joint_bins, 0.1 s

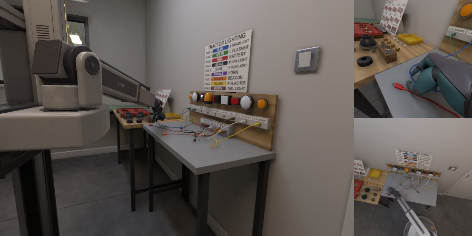R joints -60 76 182 27 -28 8, 379 732 821, -30 44 -85, 73 68 10, 2, tips 16 33 121, 17 65 123, 7 35 82, -8 30 75, -18 31 66. Torso joints 634. Base. Camera 258 -610 1074, 21 96 -17, 98 -21 2

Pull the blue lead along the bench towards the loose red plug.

128 128 128 128 128 128 38 129 130 127 128 127 128 128 128 128 128 128 128 129 128 127 128 128 128 128
